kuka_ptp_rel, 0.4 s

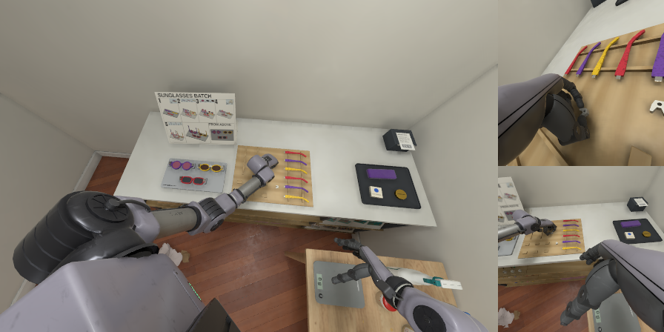R joints 9 31 117 -120 100 -158, 365 -174 1144, -43 37 -82, 90 28 -34, 96, tips 15 -12 123, 26 105 124, 5 106 125, -16 106 122, -40 102 103. L joints 17 -3 57 -6 -37 5, 565 242 831, 0 0 -100, -100 -2 0, 6, tips 16 -32 109, 22 -61 110, 5 -44 74, -11 -40 66, -27 -37 60. Torso joints 716. Base. Head 46 65. Camera 202 43 1727, 29 30 -91, 71 -70 0

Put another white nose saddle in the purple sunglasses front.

L: PTP_REL {A1 0.08, A2 0.01, A3 -0.24, A4 -0.01, A5 0.15, A6 0.02}
L: GRIP(0.4)
L: SET_thumb({thumb_x -0.1, thumb_y -0.2, thumb_z -0.7})
L: SET_index({index_x -0.7, index_y 4.6, index_z -1.3})
